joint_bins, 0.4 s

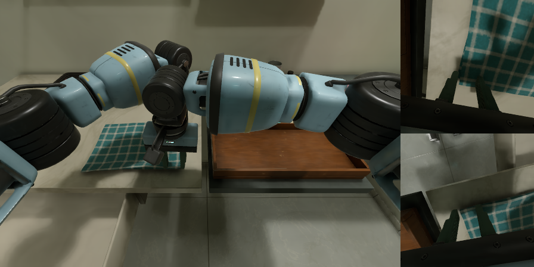R joints 127 4 -92 86 93 -86 82, 488 67 836, 0 6 -100, 1 100 6, 32. L joints 122 6 -84 49 -96 94 -137, 659 73 826, 0 3 -100, 0 100 3, 33. Torso joints 299. Base. Head 0 45. Camera 228 0 1202, 71 0 -71, 0 -100 0

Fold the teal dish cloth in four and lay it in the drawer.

127 128 127 128 127 129 128 75 127 128 128 128 128 127 128 78 128 128 128 128 128 128
